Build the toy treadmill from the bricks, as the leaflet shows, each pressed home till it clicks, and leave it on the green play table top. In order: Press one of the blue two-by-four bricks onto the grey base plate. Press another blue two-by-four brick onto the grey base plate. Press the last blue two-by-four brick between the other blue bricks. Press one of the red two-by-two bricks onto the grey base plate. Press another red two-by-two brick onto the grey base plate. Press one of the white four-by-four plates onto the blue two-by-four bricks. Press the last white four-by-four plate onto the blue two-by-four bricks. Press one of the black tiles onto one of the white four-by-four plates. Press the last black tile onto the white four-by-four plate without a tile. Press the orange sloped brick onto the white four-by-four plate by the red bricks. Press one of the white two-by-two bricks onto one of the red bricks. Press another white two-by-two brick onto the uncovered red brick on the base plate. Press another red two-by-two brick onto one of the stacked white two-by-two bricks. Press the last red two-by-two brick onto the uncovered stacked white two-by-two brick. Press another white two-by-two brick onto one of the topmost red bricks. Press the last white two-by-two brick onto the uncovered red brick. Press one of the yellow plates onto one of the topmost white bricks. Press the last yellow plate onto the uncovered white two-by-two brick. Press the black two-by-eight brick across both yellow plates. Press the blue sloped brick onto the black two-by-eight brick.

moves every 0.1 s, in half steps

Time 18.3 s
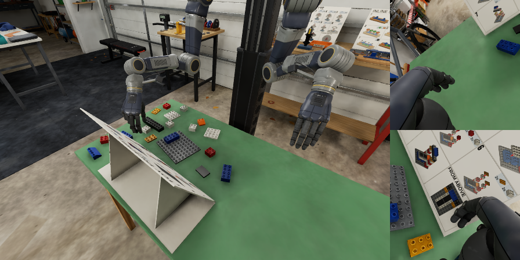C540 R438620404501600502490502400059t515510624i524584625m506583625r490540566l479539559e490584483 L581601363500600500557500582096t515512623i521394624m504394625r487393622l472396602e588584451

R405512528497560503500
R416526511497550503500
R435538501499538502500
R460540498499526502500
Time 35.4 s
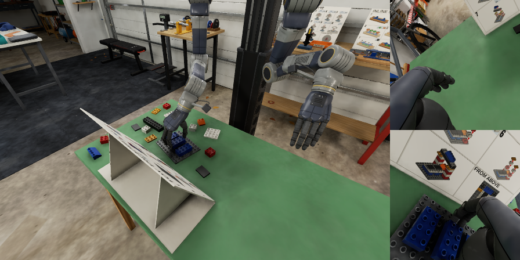C540 R476632392499600502421500439058t515509624i524583625m507582625r490543556l478542551e502586487 L581601363500600500557500582096t515512623i521394624m504394625r487393622l472396602e588584451

R502508501t502526496
hold
hold
R500504503t503529495i498486498m499484496
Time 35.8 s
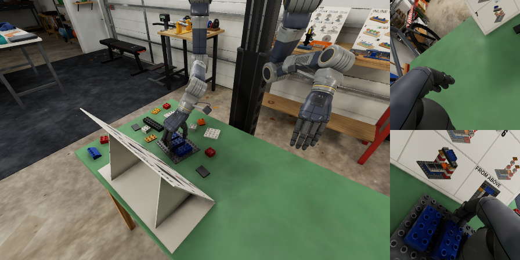C540 R476634392497600502421499439058t515510624i524583625m507582625r490543556l478542551e502586487 L581601363500600500557500582096t515512623i521394624m504394625r487393622l472396602e588584451

R500508503t503537492i498483497m499481495
R501512506t503538491i498482497
R501516508501500498500i499483498
R501522508503500497500
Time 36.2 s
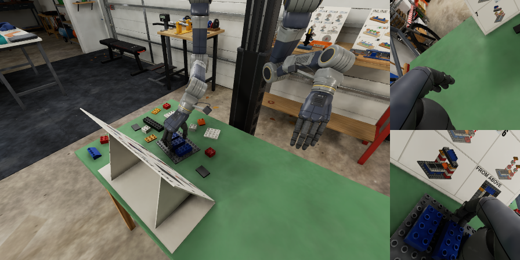C540 R476634392497600501421499438057t515510624i523582625m506582625r490543556l478542551e502586487 L581601363500600500557500582096t515512623i521394624m504394625r487393622l472396602e588584451

R501526511
R503532513
R503534513504500498500
R501532514505500497500
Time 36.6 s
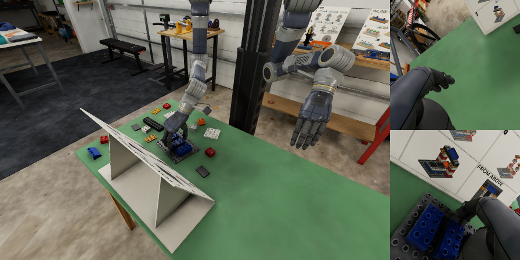C540 R476635392498600501422499438057t515511624i523583625m506583625r490543556l478542551e502586487 L581601363500600500557500582096t515512623i521394624m504394625r487393622l472396602e588584451

R501532514
hold
hold
R501516508503502500500t501519498i499490500m500490499
R499502502t500501500i500499500m500499500
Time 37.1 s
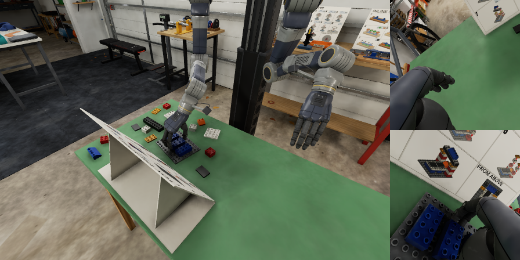C540 R476635392498600501421499438058t515510624i523583625m506583625r490543556l478542551e502586487 L581601363500600500557500582096t515512623i521394624m504394625r487393622l472396602e588584451

R499500502502500501500t500498500i500501500m500501500
R499496502t500498500i500503500m500502500
R500478503t500498500i500504500m500504500
R500456503t500493500i500507500m500508500r500499502l500499501
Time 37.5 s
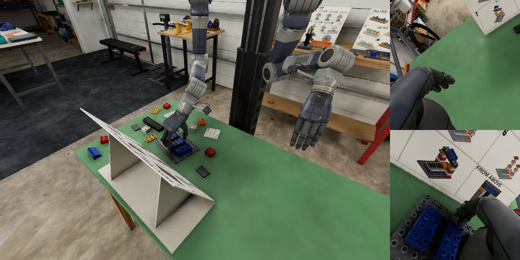C540 R476633392497600502421499438064t515507624i523586625m506586625r490543556l478542551e502586487 L581601363500600500557500582096t515512623i521394624m504394625r487393622l472396602e588584450

R502448501r500500504l500499504
R502452501t500496500m500503500r500499503l500499503
R502470501t501500500r500498506l501499505
hold
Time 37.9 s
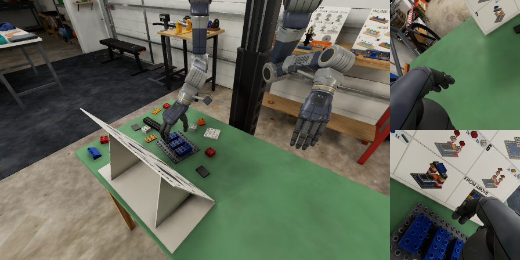C540 R476624392497600501421499438076t515501624i524592625m506592625r490541561l478540555e502586486 L581601363500600500557500582096t515512623i521394624m504394625r487393622l472396602e588584450

Rr500499505l501499504
Rr500500502l500500502
R502500501500498500500t500506500i500496500m500496500r500500502
R515502497500484500500t500507500i500495500m500495500l500500501
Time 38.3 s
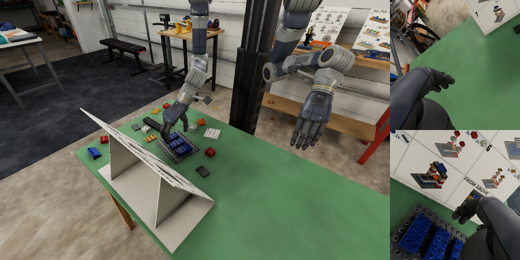C540 R476624392497600502422499438073t515503624i523591625m506590625r490540565l479539559e502586486 L581601363500600500557500582096t515512623i521394624m504394625r487393622l472396602e588584450

R533506491500470500500t500507500i500495500m500495500
R544506487500454500500t500502500i500499500m500499500
R548506485498440499500t500509500i500496500m500496500r500500499l500500499
R547506487498436499500t499501500i500498500m500498500r499500500l501500500
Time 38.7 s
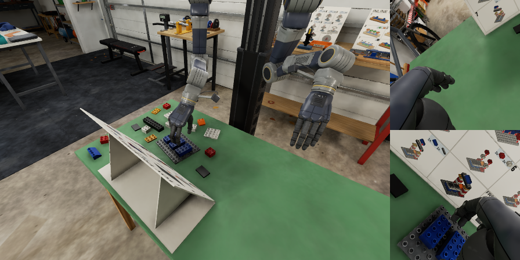C540 R485625389497600501446499416060t515510624i523586625m506586625r490540566l479539560e502586489 L581601363500600500557500582096t515512623i521394624m504394625r487393622l472396602e588584451

R544506487500436497500t500507500i500496500m500496500r500500499l500500499
R540504489500434497500t500497500i500499500m500500501r500500501l500500501
R540504489498434499500
R540504489498436499500i500501500m500501500
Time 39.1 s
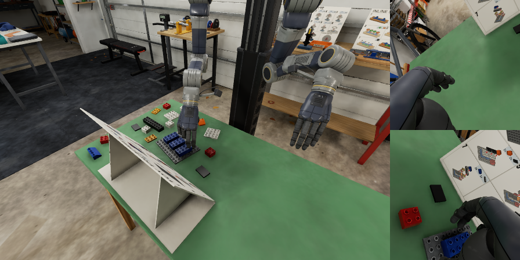C540 R493626386498600500486500401056t515512624i523583625m506584626r490540566l478539560e502586489 L581601363500600500557500582096t515512623i521394624m504394625r487393622l472396602e588584450

R539504488500436497500
R541506487501434498500r500500499l500500499
R544506487500436500500
R543506489498442499500
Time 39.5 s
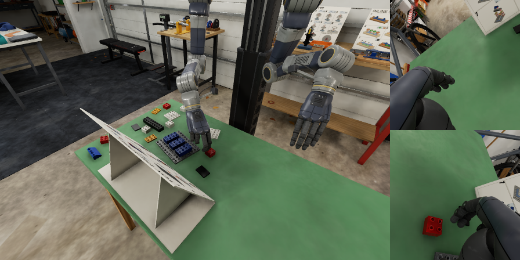C540 R504628383499600500540500408059t515510624i523584625m506584625r490540566l478539559e499585482 L581601363500600500557500582096t515512623i521394624m504394625r487393622l472396602e588584451

R537508489500452497500
R530512491501464498500
R524512493500474500500
R514506499500486500500
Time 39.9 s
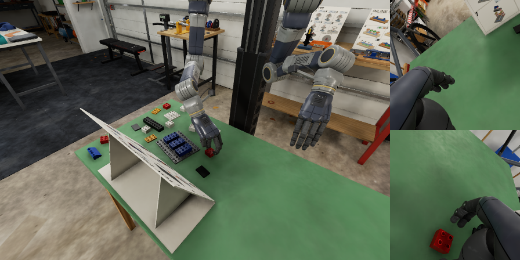C540 R510630380500600500565500424059t515510624i523584625m506584625r490540566l478539559e496583475 L581601363500600500557500582096t515512623i521394624m504394625r487393622l472396602e588584451

hold
hold
hold
R499514502t500509500i500492500m500492500
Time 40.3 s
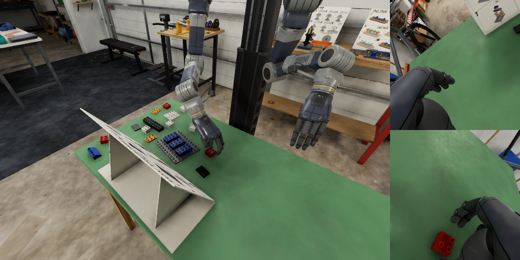C540 R511631380500600500566500425058t515510624i523583625m506584625r490540566l478539559e496583474 L581601363500600500557500582096t515512623i521394624m504394625r487393622l472396602e588584451

R499528502t500513500i500488500m500488500
R499528502t500512500i500488500m500488500
R499520502t500510500i500488500m500488500
R500510503t500508500i500495500m500495500
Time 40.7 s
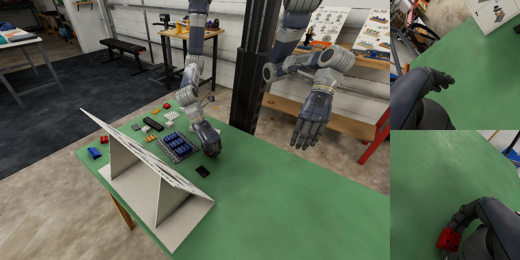C540 R511636380500600500566500425031t515524624i524569626m506570625r490540566l478539559e496583474 L581601363500600500557500582096t515512623i521394624m504394625r487393622l472396602e588584451

Rt500502500i500495500m500495500
Rt501510497i499494498m500495498r500500499
R500500503t502523492i499488496m499489495r500500497l501500497
R500492503t504534487i498484494m499484493
R500478503t503532488i498484495r500500497
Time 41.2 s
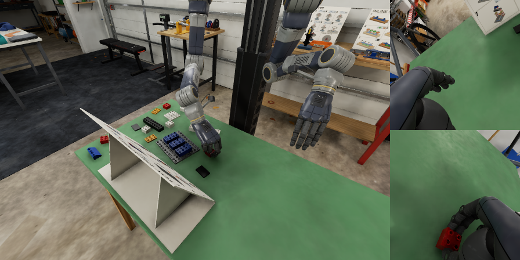C540 R511636380500600500566500425026t515526624i524567625m506567625r490540563l479539557e496583474 L581601363500600500557500582096t515512623i521394624m504394625r487393622l472396602e588584451

R499466502t503533487i498482494m500484493r500500497l501501498
R499460502l501501498
R500472500r500500497l500500498
Rt504532488i497483495m498484494l500500498
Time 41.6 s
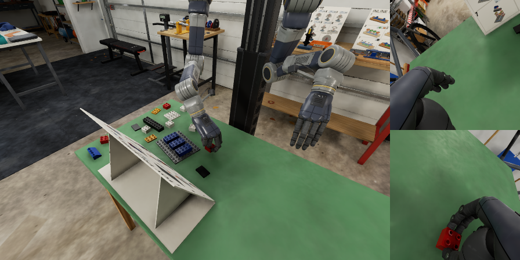C540 R511629380500600500566500425025t515526624i525566625m507567625r490540560l479540554e496583474 L581601363500600500557500582096t515512623i521394624m504394625r487393622l472396602e588584451

R500498503t504530489i497484495m498485494r500501497l500500498
Rt504528490i497485496m499486495l500501498
R497496503t503525492i498486496m500487495
R481486508500502500500t503524492i498487496m500488495r500501499l500501499
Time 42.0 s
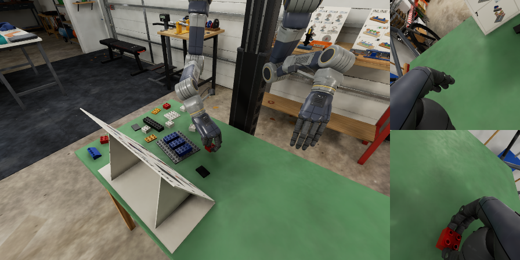C540 R511629380500600500566500425026t515526624i523566625m507567625r490541557l478541552e496583474 L581601363500600500557500582096t515512623i521394624m504394625r487393622l472396602e588584451

R456476513t502523493m499489496l500501499
R425474522500504500500t502522493i499488496r499501499
R405478528500504500500r499501499
R394484532500506500500t502524493r500501499
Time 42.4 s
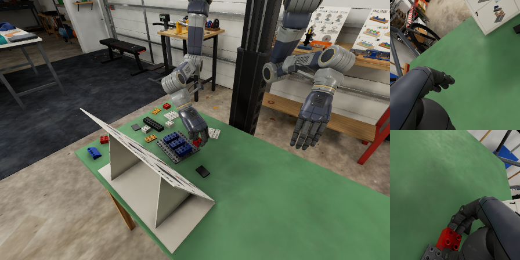C540 R496624384500600500564500423026t515526624i524566625m506567625r490542556l478542551e494583476 L581601363500600500557500582096t515512623i521394624m504394625r487393622l472396602e588584451

R392490531500506500500t503527491i498486496m500487495r500501499
R391496529500506500500t503529490i498485496m499486495
R393500529503504500500
R408506528503504500500i498485495e479490485
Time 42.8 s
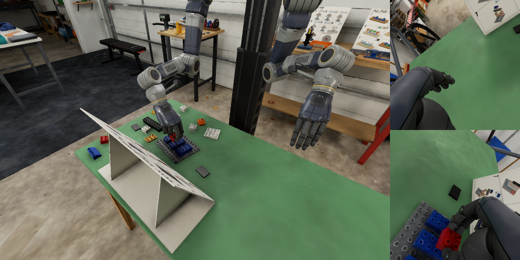C540 R472623391500600500561500421026t515526624i524566626m506566625r490543556l478542551e488582476 L581601363500600500557500582096t515512623i521394624m504394625r487393622l472396602e588584451

R424512523t503528490
R449520515499502502500t502527491i498486496m500487495
R470522509499502502500
R488514505t502526491m500488495
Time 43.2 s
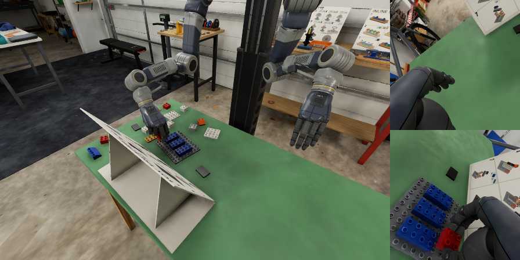C540 R460627394501600500559500419026t515525624i524566625m506566625r490543556l478542551e486581474 L581601363500600500557500582096t515512623i521394624m504394625r487393622l472396602e588584451

Rt502525492i498487496
Rt502524492m500489495
hold
R500502503m500489496
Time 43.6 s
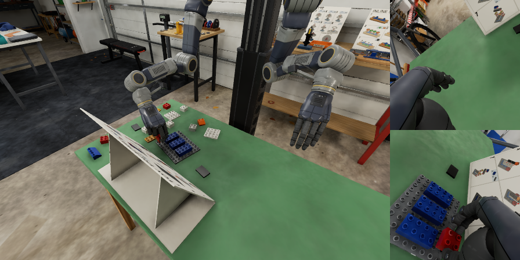C540 R459628394500600500559500419026t515525624i523566625m506566625r490543556l478542551e485581474 L581601363500600500557500582096t515512623i521394624m504394625r487393622l472396602e588584451

R500514503500496500500
R500526503501494498500t502526492i499487496m499488496
R500524500
R500516500500498500500
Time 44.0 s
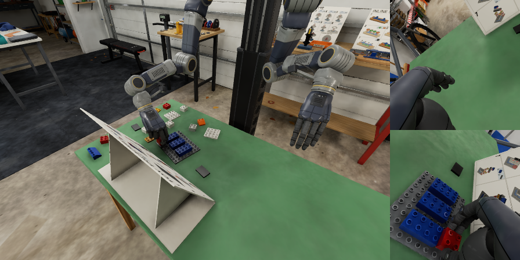C540 R459632394501600501561500421026t515525624i524566625m506566625r490543556l478542551e485580473 L581601363500600500557500582096t515512623i521394624m504394625r487393622l472396602e588584451

R502510501t503524492
R502508501
R503504503
R503500505
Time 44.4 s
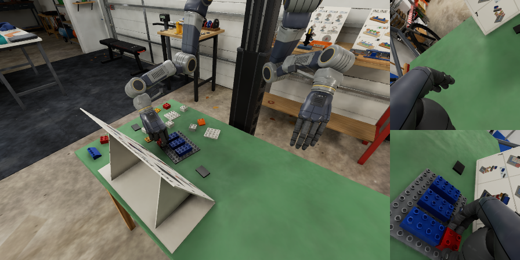C540 R459634394501600501562500421026t515525624i524566625m506566625r490543556l478542551e485580473 L581601363500600500557500582096t515512623i521394624m504394625r487393622l472396602e588584451

hold
hold
hold
R503504503t503532488i498484494m499485493
R503508503t503533487i498483494
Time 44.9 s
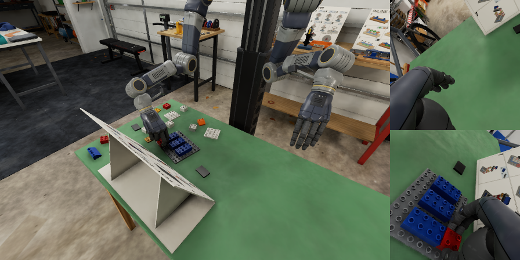C540 R460634394501600501562500421025t515525624i524566625m506566625r490543556l478542551e485580474 L581601363500600500557500582096t515512623i521394624m504394625r487393622l472396602e588584451

R503512505t503534487m500485493
R503516505502500501500m500485494
R504520508
R505522509
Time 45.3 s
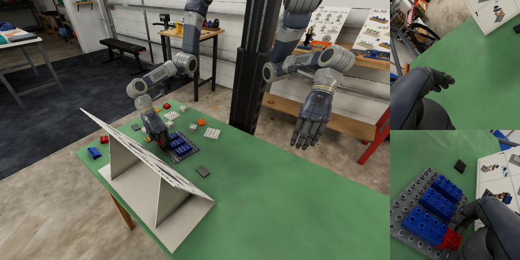C540 R460635394500600500561500421025t515525624i524566625m506566625r490543556l478542551e485581474 L581601363500600500557500582096t515512623i521394624m504394625r487393622l472396602e588583451

R505520509
hold
R505520509504498501500
hold
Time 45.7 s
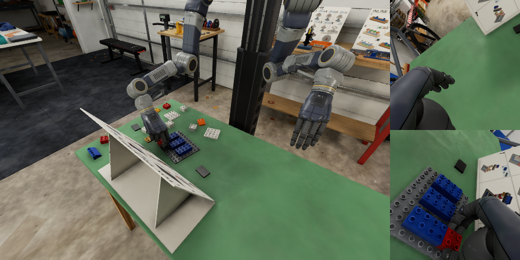C540 R460635394499600501561501421025t515525624i524566625m506566625r490543556l478542551e485581474 L581601363500600500557500582096t515512623i521394624m504394625r487393622l472396602e588584451

hold
R503510505501500498500t503526491i498487496m499488495
R500500503500500497500t501509498i499496499m500496499
R500500503t500499500i500501500m500501500
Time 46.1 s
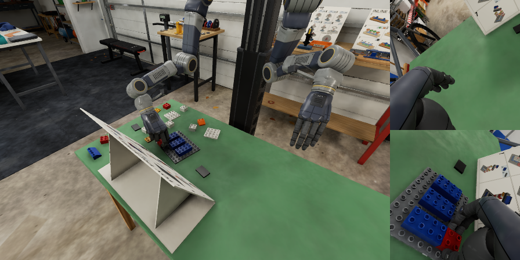C540 R460635394500600500561500421027t515524624i524566625m506566625r490543556l478542551e485581474 L581601363500600500557500582096t515512623i521394624m504394625r487393622l472396602e588584451

R502496501t500498500i500502500m500502500
R502478501t500497500i500503500m500503500
R501458506t500497500i500504500m500504500
R498456524t500490500i500511500m500511500r500500503l501498502
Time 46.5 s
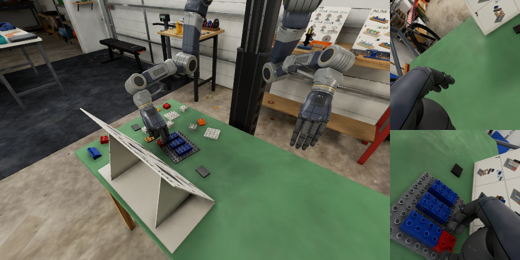C540 R460629395500600500561500421035t515520624i524571625m506571625r490543556l478542551e485581474 L581601363500600500557500582096t515512623i521394624m504394625r487393622l472396602e588584451

R495466550t500488500i500514500m500514500r500499503l501497503
R491474580r500498507l500499504
R489476602r500499504l500499503
R490480613
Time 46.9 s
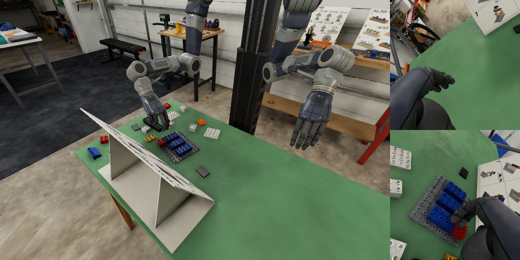C540 R458624410500600500561500421058t515510624i524583625m506583625r490541562l478539555e490584483 L581601363500600500557500582096t515512623i521394624m504394625r487393622l472396602e588584451

R493484616r500500502l500500502
R493488616501498498500l501500502
R493492616501496498500r500500502
R496496616503490500500r500500502l501500502
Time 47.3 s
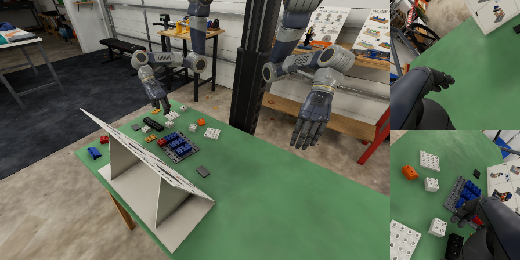C540 R456621439500600500563500422059t515509624i524584625m506584625r490541564l479539558e499586493 L581601363500600500557500582096t515512623i521394624m504394625r487393622l472396602e588584451

R496498608502486501500
R497500573500488500500
R498502537r500499501l500500501
R499502520501496498500
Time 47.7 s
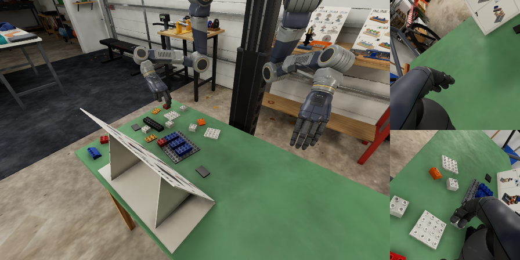C540 R455621452500600500568500426059t515509624i524584625m506584625r490540566l479539559e502587495 L581601363500600500557500582096t515512623i521394624m504394625r487393622l472396602e588584450

R502502517
R500502516502498501500
R502502517502496501500
R500502518500496500500
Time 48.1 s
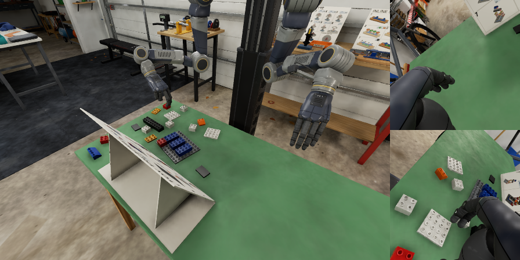C540 R455622455500600500570500428059t515509624i524584625m506584625r490540566l479539560e503587496 L581601363500600500557500582096t515512623i521394624m504394625r487393622l472396602e588584451

R500502518
R502502517500498500500
R502500517500496500500
R500500516
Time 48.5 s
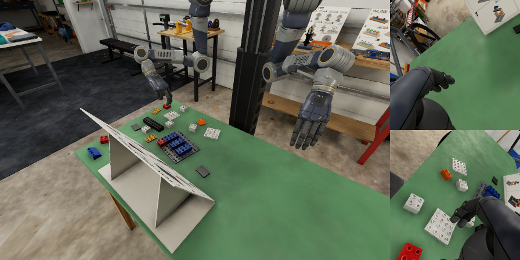C540 R455622459500600500571500430059t515509624i524584625m506584625r490540566l479539560e503587496 L581601363500600500557500582096t515512623i521394624m504394625r487393622l472396602e588584451

R499500517500498500500e497500510
R499502517500496500500e495500519
R500502518e496500520
R501506524500496500500e500500518
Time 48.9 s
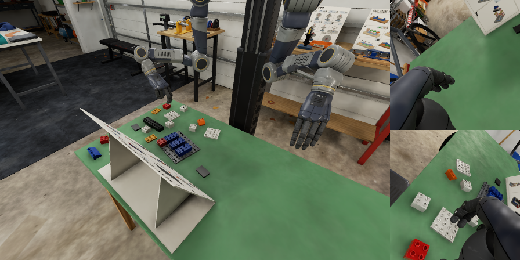C540 R455623463500600500573500432059t515509624i524584625m506584625r490540566l479539560e503587499 L581601363500600500557500582096t515512623i521394624m504394625r487393622l472396602e588584450

R503514531500496500500e503500518
R502518535500494500500e505500519
R502518535500494500500e504500517
R502524530500494500500e505500509
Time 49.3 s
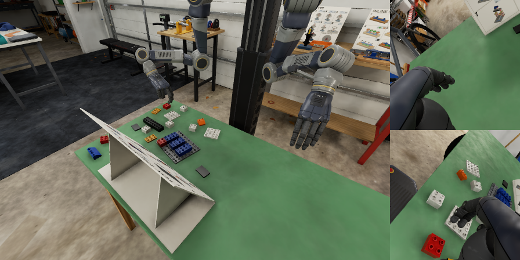C540 R455627470500600500576500435059t515509624i524584625m506584625r490540566l479539560e504587503 L581601363500600500557500582096t515512623i521394624m504394625r487393622l472396602e588584450

R502530520500496500500
R501524511
hold
hold
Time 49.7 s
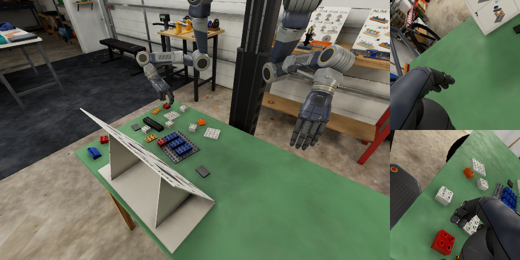C540 R455631472500600500577500436059t515509624i524584625m506584625r490540566l479539560e504587502 L581601363500600500557500582096t515512623i521394624m504394625r487393622l472396602e588584450

R502500501
Rt500503500i500498500m500499500
R503510500t500511500i500490500m500490500
R503522500t500513500i500488500m500488500
R503526500t500511500i500488500m500488500
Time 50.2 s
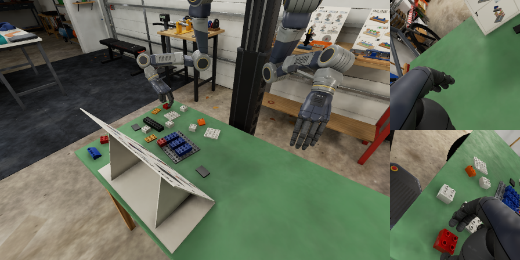C540 R456633472500600500577500436042t515518624i524575625m506575625r490540566l479539560e505587502 L581601363500600500557500582096t515512623i521394624m504394625r487393622l472396602e588584450

R503522500t500510500i500489500m500489500
R502514501t500508500i500495500m500495500
Rt500497500i500499500
Rt501508498i499495499m500496499r500500499l500500499
Rt502521494i498489497m500490496r500500497l500500498
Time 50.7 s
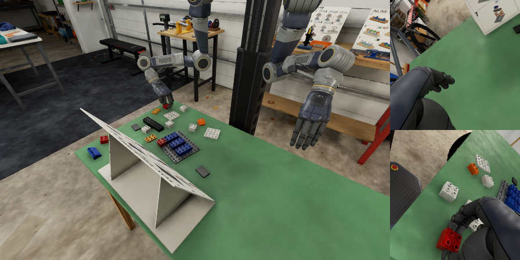C540 R456637471500600500577500436030t515523625i524568626m506568625r490540566l479539560e505587502 L581601363500600500557500582096t515512623i521394624m504394625r487393622l472396602e588584450

R502492501t504534487i498484494m499485493l501500497
R502482501i498484494m499485493r500500497
R502470501t504534487i498482494m499484493r500500497l501501497
R500460500m500484494r500500497
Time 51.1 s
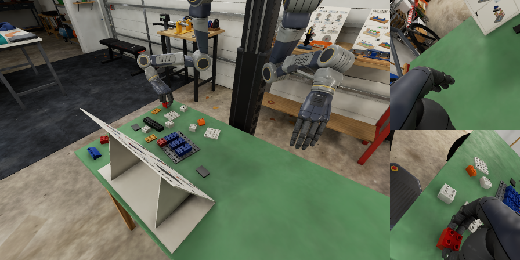C540 R456634471500600500577500436025t515526624i523567625m506566625r490540563l479539557e505587502 L581601363500600500557500582096t515512623i521394624m504394625r487393622l472396602e588584450

R502470501t503533487r500500497l500500498
R502488501t503532488i498483495r500500497l500500498
Rt503529489i498484495m499485494l500500498
R500498503500498500500t503527491i498485496m499486495r500501498l500501498
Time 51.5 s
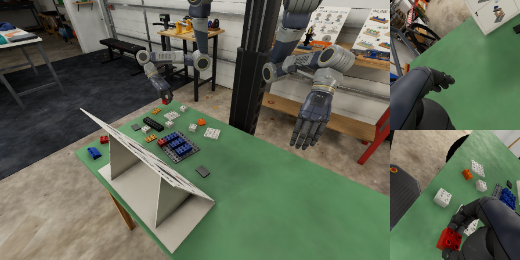C540 R456629471500600500577500436025t515526624i524566625m506566625r490540559l479540553e505587502 L581601363500600500557500582096t515512623i521394624m504394625r487393622l472396602e588584450

Rt503526491i498486496m499487495
R500500500t502524492i499487496m500488495r500501499l500501499
R507492485500502500500t502523493m500489496r499501499l500501499
R515482466500504500500t502522493i499488496
